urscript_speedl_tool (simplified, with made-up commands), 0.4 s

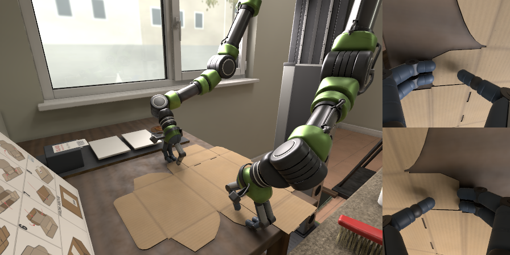R -69 404 716, 10 98 -16, -56 19 80, 33, tips 0 -25 129, 12 24 130, -12 26 131. L 131 404 432, -11 98 15, -57 -18 80, 33, tips 0 25 130, 12 -24 130, -12 -26 131. Base. Camera 410, -1 34 94, 100 2 0

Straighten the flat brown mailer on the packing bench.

right: speedl(in_tool([0.000, 0.019, -0.011, 0.01, -0.04, -0.04]), a=5)
right: rq_move(191)
right: set_thumb([0.000, 0.000, 0.000])
right: set_index([0.000, 0.000, 0.000])
right: set_middle([0.000, -0.002, 0.000])
left: speedl(in_tool([-0.046, 0.059, -0.048, 0.04, 0.08, -0.03]), a=5)
left: rq_move(192)
left: set_thumb([0.000, 0.000, 0.000])
left: set_index([0.000, -0.003, 0.003])
left: set_middle([0.000, 0.002, -0.003])
set_base([0.000, 0.000, 0.000])
